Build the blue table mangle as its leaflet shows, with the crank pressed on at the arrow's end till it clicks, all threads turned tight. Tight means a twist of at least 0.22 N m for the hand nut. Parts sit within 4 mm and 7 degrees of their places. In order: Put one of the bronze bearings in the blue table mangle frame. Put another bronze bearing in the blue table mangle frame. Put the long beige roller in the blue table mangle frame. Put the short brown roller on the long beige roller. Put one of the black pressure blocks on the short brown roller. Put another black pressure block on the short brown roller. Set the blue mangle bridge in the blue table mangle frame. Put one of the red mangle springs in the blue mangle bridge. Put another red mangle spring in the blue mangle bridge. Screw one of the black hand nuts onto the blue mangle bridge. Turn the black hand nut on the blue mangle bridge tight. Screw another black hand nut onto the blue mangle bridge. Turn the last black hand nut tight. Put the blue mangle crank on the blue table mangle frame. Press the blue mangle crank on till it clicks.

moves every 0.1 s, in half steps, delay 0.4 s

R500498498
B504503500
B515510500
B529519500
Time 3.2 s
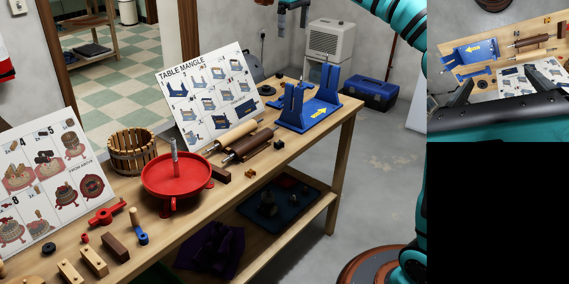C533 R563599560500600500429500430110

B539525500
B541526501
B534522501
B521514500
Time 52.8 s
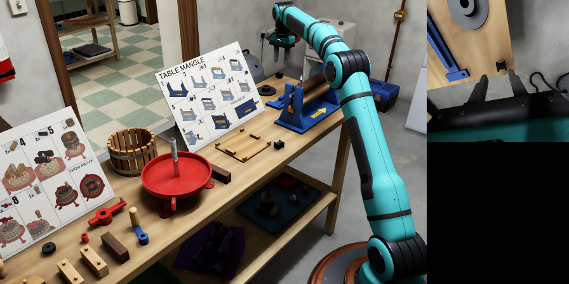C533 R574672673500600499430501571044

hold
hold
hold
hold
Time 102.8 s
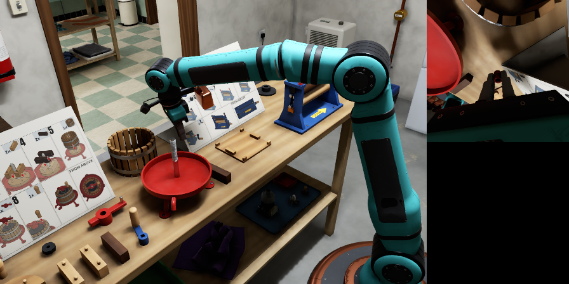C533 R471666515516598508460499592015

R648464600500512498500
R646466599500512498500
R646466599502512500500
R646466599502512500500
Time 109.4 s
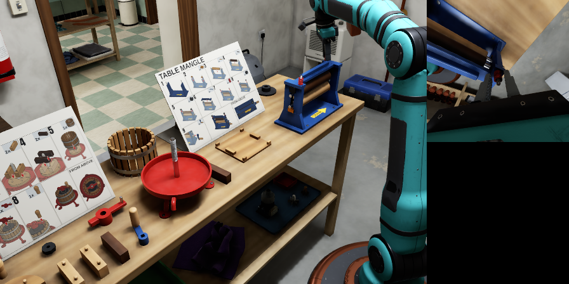C533 R609642609518598500500500600027

R367494535499494532500
R355508537499494534500
R349516536499494536500
R349526532499494538500
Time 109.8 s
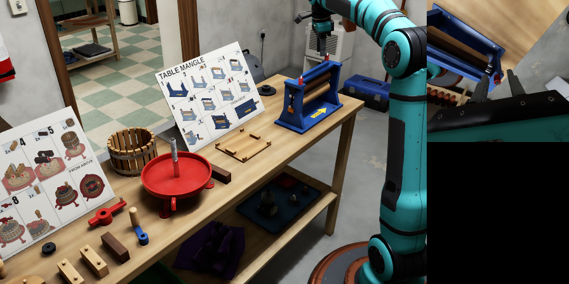C533 R601637611510600500499500600048

R351540524499494540500
R359556517501494540500
R368572509501494540500
R380588500501496536500
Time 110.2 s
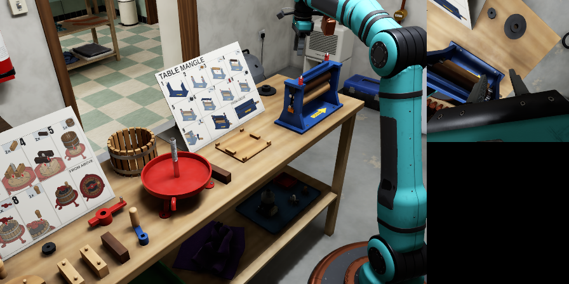C533 R578638617492600499495501600048

R392602492499496530500
R408612487499498522500
R427612483
R449602484
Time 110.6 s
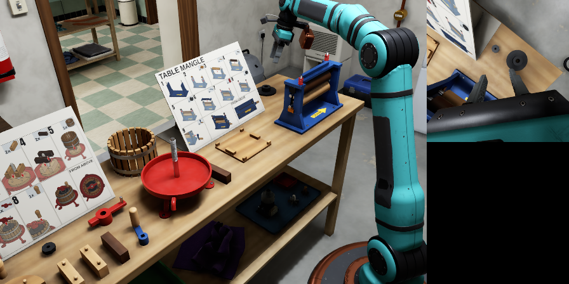C533 R555648620471596498491500600048

R468582489
R486556493
R494534496
hold
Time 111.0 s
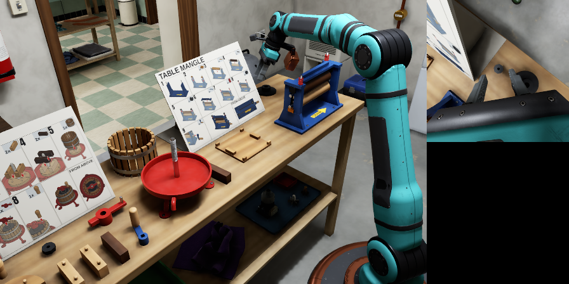C533 R540666619460592496490500599048

hold
hold
hold
hold
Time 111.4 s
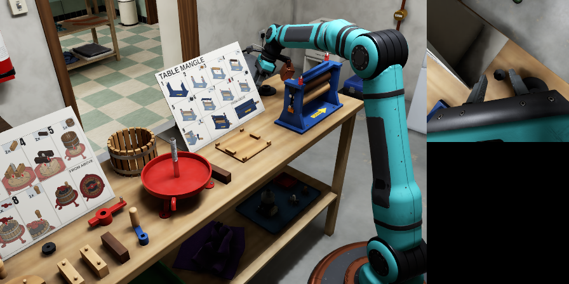C533 R537676618460591496490500600048

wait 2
R500514498
R500532498500500502500
R502554498
R502564498
R502554498
R500538498
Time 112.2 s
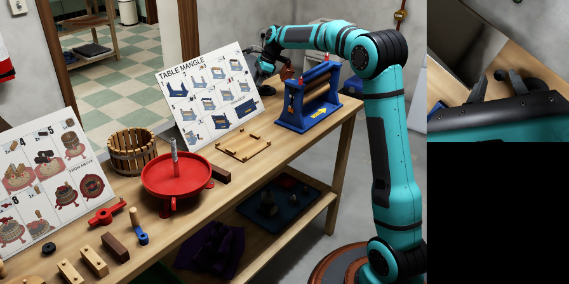C533 R537677618460591496490500600048

hold
hold
hold
hold
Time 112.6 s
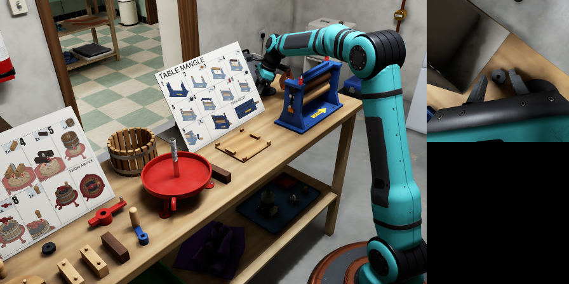C533 R537686618459591496490500600048

R500498498500500500460
R500498498500500500460
R500498498500500500460
R500496498500500500469
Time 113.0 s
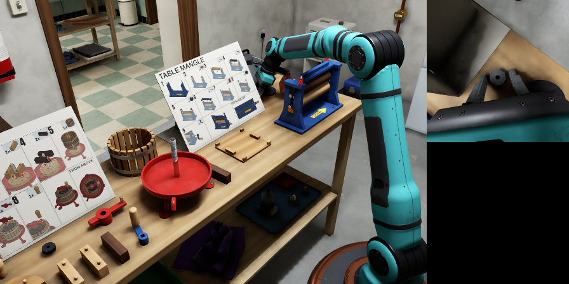C533 R537689618459591496490500600048

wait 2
R502490498
R504476498
R514450501
R526422503
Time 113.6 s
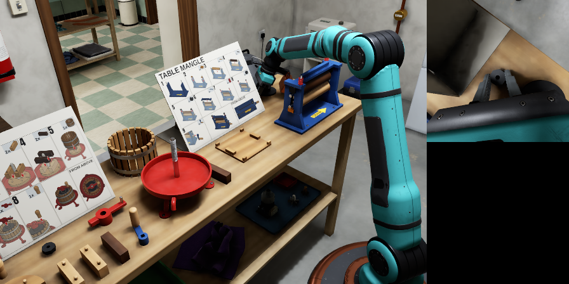C533 R537689618459591496490500600030

R546400508500498500500
R566386510500494500500
R582384509500490500500
R592386507500486500500
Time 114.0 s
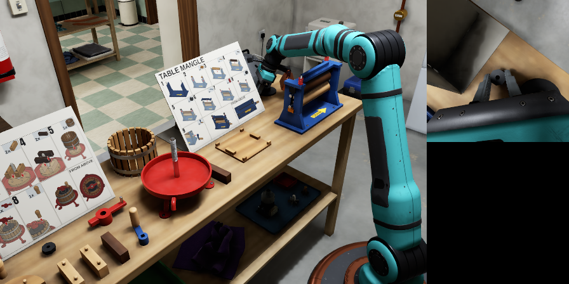C533 R538685618459591496490500600030

R602390500500482500500
R608396492500480498500
R615404480500478498500
R621410472500476498500
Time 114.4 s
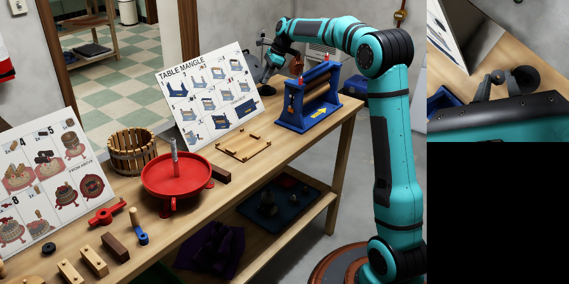C533 R549667620459591495487500599030

R623416469500476500500
R625420465500476500500
R625422463500478500500
R628422461500478498500
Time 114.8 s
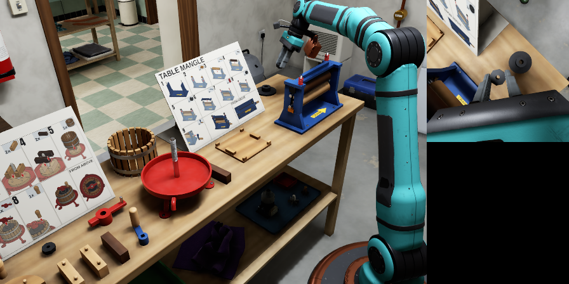C533 R567651619460591491476500597030

R621432462500478498500
R611444466500478498500
R591466471500480498500
R565490478500484500500
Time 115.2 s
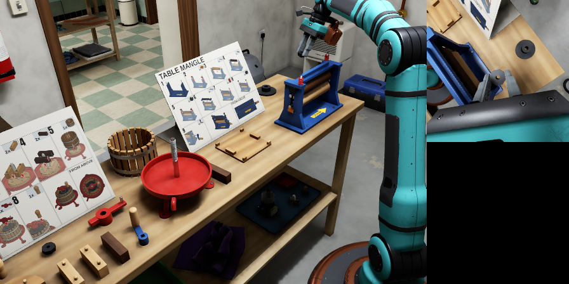C533 R587638615462591486464499593030

R541506485
R518512491
R506510494
R502504496500500498500
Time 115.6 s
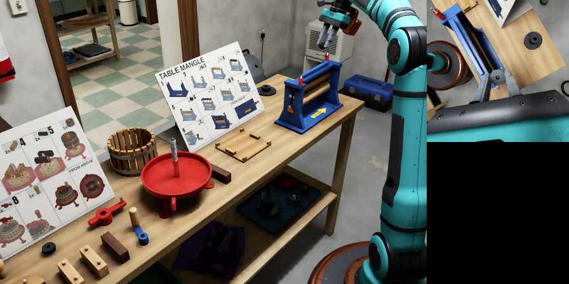C533 R605630610464592482453499588030

R500500498
hold
hold
hold
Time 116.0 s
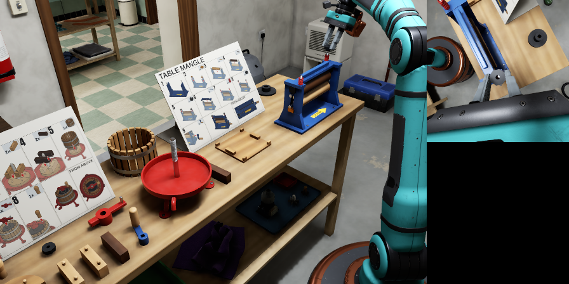C533 R608632609464591480450499587030

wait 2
R500498496500500502500
R500502496
R502506496
R502508496
R500510498
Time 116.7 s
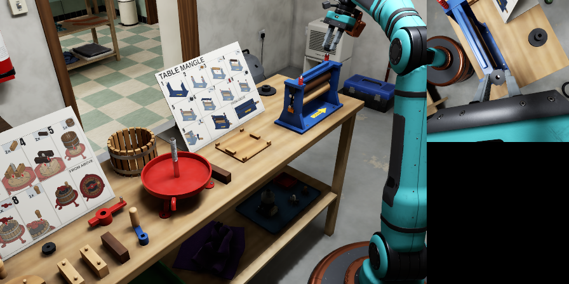C533 R608632609465592480451500587030

R500510498
R500508498
R500506496
hold
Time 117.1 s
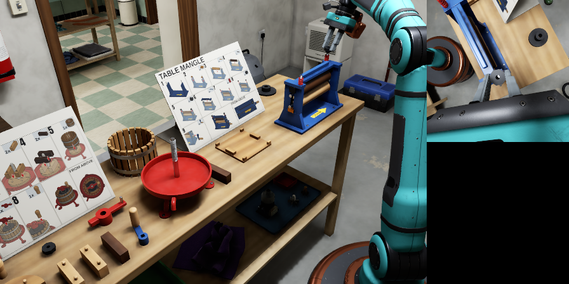C533 R608633609464591480451499587030

R500496496
hold
hold
hold
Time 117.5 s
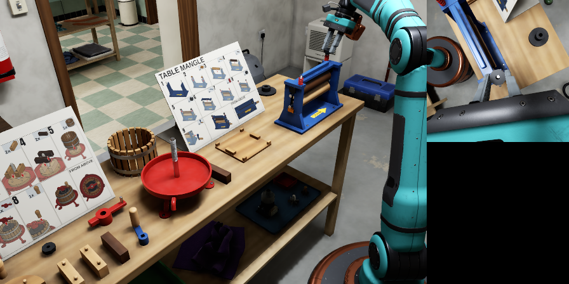C533 R608635609464591480451499587030

hold
hold
R500496496500500500512
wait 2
R500498496
R500498496502496500500
R502498496508470490500
R502500496519434479500
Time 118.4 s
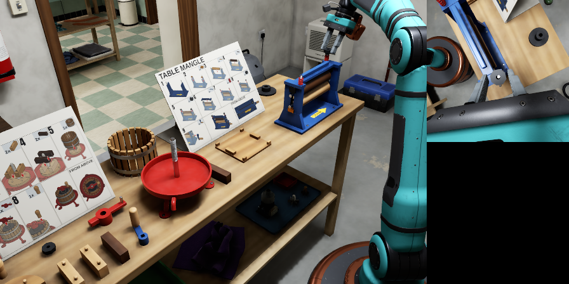C533 R608635609464591480451499587042

R502502498529404469500
R500502498535390467500
R502500498541386472500
R502498498545386480500
R502498498536386489500
